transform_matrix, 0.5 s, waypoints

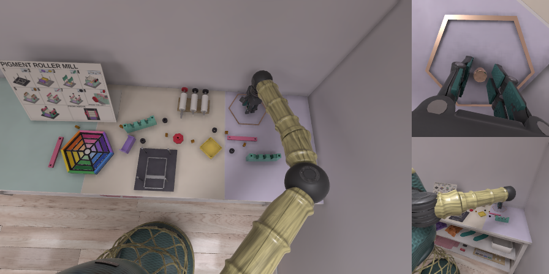R 948 -389 28, 0 0 -100, 92 39 0, 38. Base. Camera 364 -211 1000, 36 2 -93, 18 -98 5
matrix: -0.388 0.922 0.001 0.948 0.922 0.388 -0.003 -0.389 -0.003 0.000 -1.000 0.028; gripper: 0.038
base: 0.000 0.000 0.000

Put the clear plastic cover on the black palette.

matrix: -0.392 0.920 0.004 0.948 0.920 0.392 0.000 -0.389 -0.001 0.004 -1.000 0.028; gripper: 0.011
